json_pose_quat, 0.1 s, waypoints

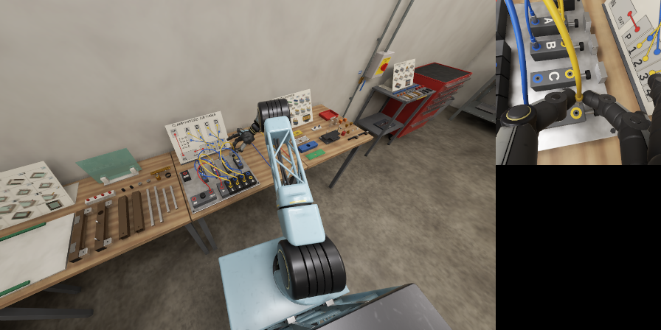R 890 8 1000, 1 71 -70, 100 -2 -1, 6, tips 0 -14 175, 30 99 175, 0 15 177, -30 95 176. Base. Head -17 49. Camera 15 180 1835, 63 -20 -75, -30 -96 0
{"arm": {"position": [0.890, 0.008, 1.000], "rotation": [0.273, -0.662, -0.643, -0.271], "gripper": 0.006, "thumb": [0.000, -0.014, 0.175], "index": [0.030, 0.099, 0.175], "middle": [0.000, 0.015, 0.177], "ring": [-0.030, 0.095, 0.176]}, "base": [0.000, 0.000, 0.000], "head": [-0.301, 0.850]}

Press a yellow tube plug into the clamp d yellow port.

{"arm": {"position": [0.889, 0.009, 0.989], "rotation": [0.270, -0.661, -0.647, -0.268], "gripper": 0.000, "thumb": [0.000, 0.007, 0.164], "index": [0.030, 0.100, 0.175], "middle": [0.000, -0.019, 0.159]}, "head": [-0.298, 0.850]}
